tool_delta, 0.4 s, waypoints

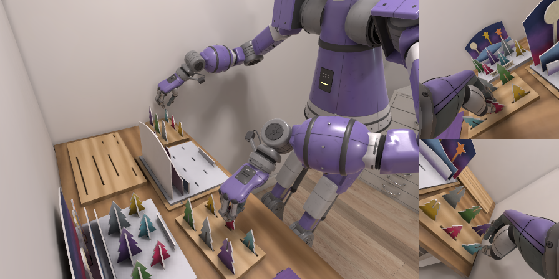R -180 437 1016, -24 95 22, -83 -8 -55, 13, tips 15 33 124, 24 60 125, 6 61 125, -10 41 66. L 63 471 431, -7 100 -5, 78 9 62, 0, tips 15 -37 125, 24 -51 126, 6 -53 126, -10 -40 66. Base. Camera 1337, 1 52 86, 100 -3 0

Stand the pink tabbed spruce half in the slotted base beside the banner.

R500500500500500500499t500500500r500500500 L535512465500499502500t502482494i498506497m499507496r500499495 B500500500
